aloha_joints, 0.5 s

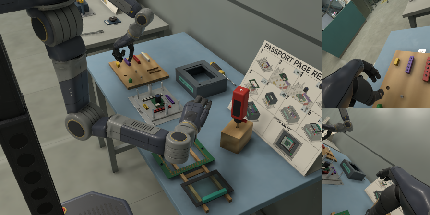R joints 68 10 -16 77 82 -96 -95, 422 -311 148, 48 48 -74, 53 52 67, 96, tips 15 -12 123, 21 106 124, 4 106 125, -13 107 122, -28 104 102. L joints 35 79 -123 75 -88 92 6, 400 285 100, 0 0 -100, 80 -60 0, 25, tips 15 -27 124, 23 -67 125, 6 -67 125, -10 -40 66, -21 -39 59. Torso joints 752. Base. Camera -20 -1079 845, 32 74 -59, 90 -43 -6
[0.602, 1.387, -2.152, 1.310, -1.541, 1.602, 0.109, 0.26, 0.015, -0.027, 0.124, 0.023, -0.067, 0.125, 0.006, -0.067, 0.125, -0.010, -0.040, 0.066, -0.021, -0.039, 0.059, 1.184, 0.170, -0.282, 1.349, 1.425, -1.678, -1.650, 1.00, 0.015, -0.012, 0.123, 0.021, 0.106, 0.124, 0.004, 0.106, 0.125, -0.013, 0.107, 0.122, -0.028, 0.104, 0.102, 0.752, 0.000, 0.000, 0.000]

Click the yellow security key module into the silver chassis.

[0.832, 1.344, -2.131, 1.059, -1.390, 1.605, 0.160, 0.26, 0.015, -0.027, 0.125, 0.023, -0.067, 0.126, 0.006, -0.067, 0.125, -0.010, -0.040, 0.066, -0.021, -0.039, 0.059, 1.184, 0.170, -0.282, 1.349, 1.425, -1.678, -1.650, 1.00, 0.015, -0.012, 0.123, 0.021, 0.106, 0.124, 0.004, 0.106, 0.125, -0.013, 0.107, 0.122, -0.028, 0.104, 0.102, 0.752, 0.000, 0.000, 0.000]
